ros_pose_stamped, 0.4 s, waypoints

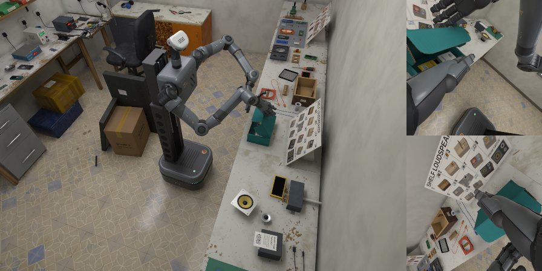R 658 89 1092, 13 96 -24, 55 -27 -79, 28, tips 58 103 74, 33 143 97, 6 153 102, -22 144 97. L 444 116 996, -67 -55 -50, -72 62 30, 28, tips 58 -103 74, 33 -143 96, 6 -153 101, -22 -144 97. Base. Camera 810 -1252 2260, -28 59 -76, 92 38 -5
right_pose: {position: {x: 0.6579, y: 0.0893, z: 1.0916}, orientation: {x: -0.764, y: -0.189, z: -0.228, w: 0.573}}
right_gripper: {position: 0.0281}
right_thumb: {thumb_x: 0.0578, thumb_y: 0.1032, thumb_z: 0.0737}
right_index: {index_x: 0.0333, index_y: 0.1427, index_z: 0.0966}
right_middle: {middle_x: 0.0056, middle_y: 0.1528, middle_z: 0.1016}
right_ring: {ring_x: -0.0219, ring_y: 0.1443, ring_z: 0.0971}
left_pose: {position: {x: 0.4435, y: 0.1160, z: 0.9961}, orientation: {x: 0.428, y: -0.751, z: 0.082, w: 0.496}}
left_gripper: {position: 0.0282}
left_thumb: {thumb_x: 0.0585, thumb_y: -0.1029, thumb_z: 0.0744}
left_index: {index_x: 0.0333, index_y: -0.1426, index_z: 0.0961}
left_middle: {middle_x: 0.0056, middle_y: -0.1527, middle_z: 0.1015}
left_ring: {ring_x: -0.0218, ring_y: -0.1439, ring_z: 0.0972}
base: {forward: 0.0000, left: 0.0000, turn_left: 0.000}

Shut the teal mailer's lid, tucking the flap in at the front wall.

right_pose: {position: {x: 0.6332, y: 0.0872, z: 1.0569}, orientation: {x: -0.763, y: -0.190, z: -0.229, w: 0.574}}
right_gripper: {position: 0.0277}
right_index: {index_x: 0.0336, index_y: 0.1427, index_z: 0.0966}
right_middle: {middle_x: 0.0056, middle_y: 0.1526, middle_z: 0.1019}
right_ring: {ring_x: -0.0214, ring_y: 0.1438, ring_z: 0.0975}
left_pose: {position: {x: 0.4595, y: 0.1015, z: 0.9981}, orientation: {x: 0.428, y: -0.751, z: 0.084, w: 0.495}}
left_gripper: {position: 0.0276}
left_thumb: {thumb_x: 0.0583, thumb_y: -0.1030, thumb_z: 0.0744}
left_index: {index_x: 0.0336, index_y: -0.1425, index_z: 0.0961}
left_middle: {middle_x: 0.0056, middle_y: -0.1525, middle_z: 0.1022}
left_ring: {ring_x: -0.0215, ring_y: -0.1440, ring_z: 0.0971}
